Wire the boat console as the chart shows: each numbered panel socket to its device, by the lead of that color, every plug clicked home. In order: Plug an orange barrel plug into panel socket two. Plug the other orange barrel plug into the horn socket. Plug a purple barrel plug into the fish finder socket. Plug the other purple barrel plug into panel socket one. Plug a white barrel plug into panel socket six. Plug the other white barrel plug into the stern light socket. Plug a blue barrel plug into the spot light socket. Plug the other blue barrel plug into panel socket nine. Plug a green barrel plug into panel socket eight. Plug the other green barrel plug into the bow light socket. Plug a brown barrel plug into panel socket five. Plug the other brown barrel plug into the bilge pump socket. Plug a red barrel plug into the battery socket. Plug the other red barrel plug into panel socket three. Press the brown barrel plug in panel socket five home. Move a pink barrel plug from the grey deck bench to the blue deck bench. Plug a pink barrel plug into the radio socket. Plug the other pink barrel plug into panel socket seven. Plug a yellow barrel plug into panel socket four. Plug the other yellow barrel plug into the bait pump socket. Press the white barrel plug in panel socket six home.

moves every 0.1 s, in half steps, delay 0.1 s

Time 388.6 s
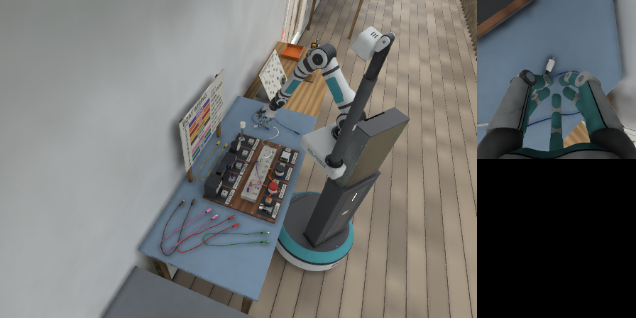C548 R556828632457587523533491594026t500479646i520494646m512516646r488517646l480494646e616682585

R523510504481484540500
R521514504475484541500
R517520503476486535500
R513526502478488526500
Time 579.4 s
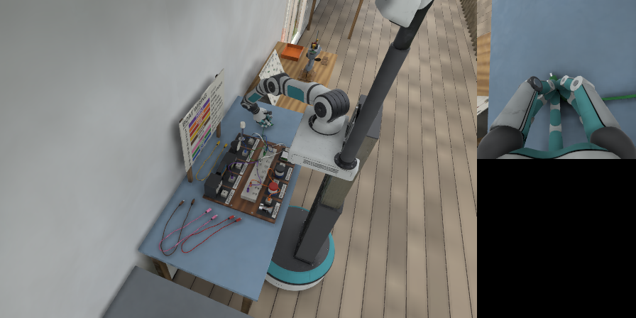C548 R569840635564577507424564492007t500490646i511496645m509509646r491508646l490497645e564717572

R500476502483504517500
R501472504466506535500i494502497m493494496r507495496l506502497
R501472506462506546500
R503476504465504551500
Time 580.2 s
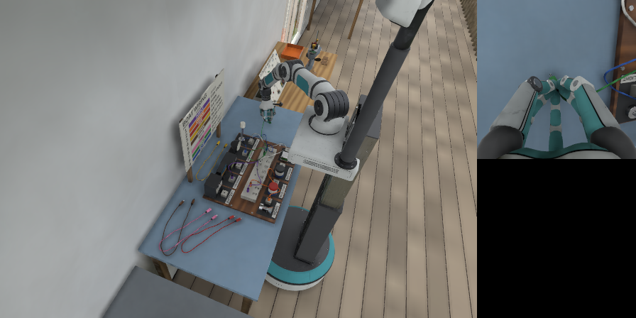C548 R568833636513595471402507479007t500490646i510496645m508508646r491509646l490497645e580703583

R509492494491504563500
R509498492499504561500
R510504490505506562500m494495496r507495496
R512506488511510561500
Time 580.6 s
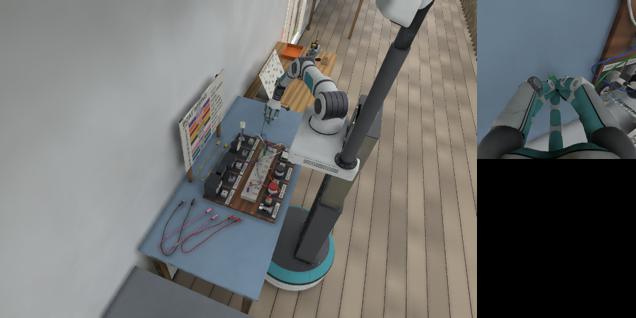C548 R568832635470590467409463482007t500490646i510496645m508508646r491508646l490497645e594700586

R514510485519514558500
R511512484521516549500
R508508488516510530500
R503502493506504511500
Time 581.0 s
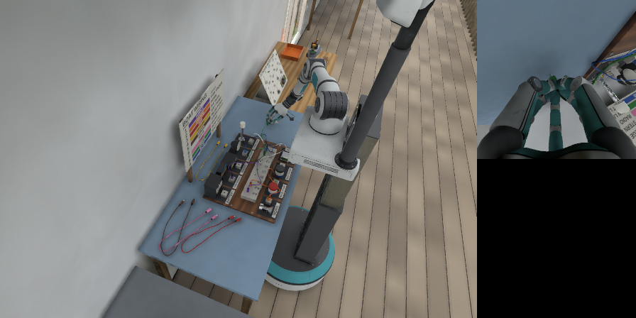C548 R570834632436574482428433483007t500490646i510496645m508508646r491508646l490497645e608702587

hold
R500500498
hold
hold
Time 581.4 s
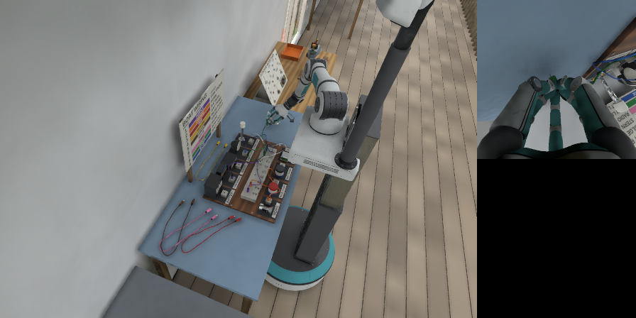C548 R570834633434573483429432482007t500490646i510496645m509508646r491508646l491497645e610703587

hold
hold
hold
R502506498
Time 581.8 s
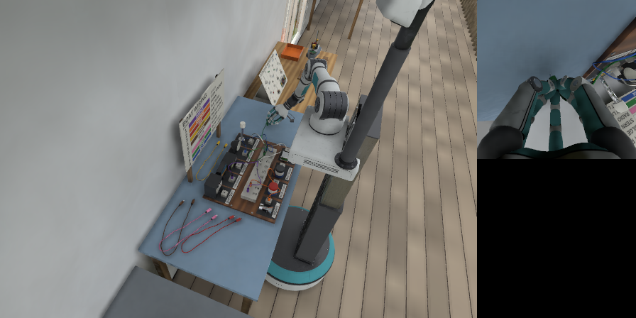C548 R570834633434573483429432482007t500490646i510496645m509508646r491508646l491497645e610703587

R502514498t500504498i495502497r506496496
R506514499m494496496l505502497
R508508501501500496500t500503498
R511506502504500489500t500501499i497501498m496497497r505497497l502500498
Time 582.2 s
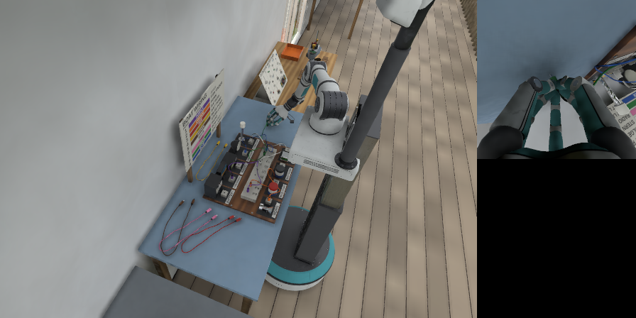C548 R571837633434574484429432482008t500490646i511497645m509510647r490510646l491498645e610706587

R508506501505500481500t500498500i501500500m498499499r503499499l499499500
R504502497506500468500t500496501i503499501m499501499r501501500l496498501
R499498494509500458500m499500499
R495494495511500451500r502500499
